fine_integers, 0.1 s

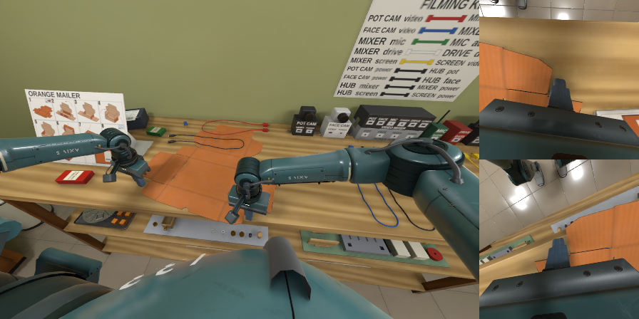R 357 39 12, -1 -5 -100, 10 99 -5, 0. L 400 471 13, -1 7 -100, 10 99 6, 0. Base. Head 12 44. Camera 109 17 509, 70 15 -70, 21 -98 0
35687,3881,1242,-1591,-31281,820,0,40016,47097,1260,-1600,-31250,-1018,0,0,0,0,2142,7703

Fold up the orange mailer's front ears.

35682,3886,849,-1584,-31272,812,0,39998,47006,856,-1610,-31239,-1001,41,-21,13,-1,2142,7700
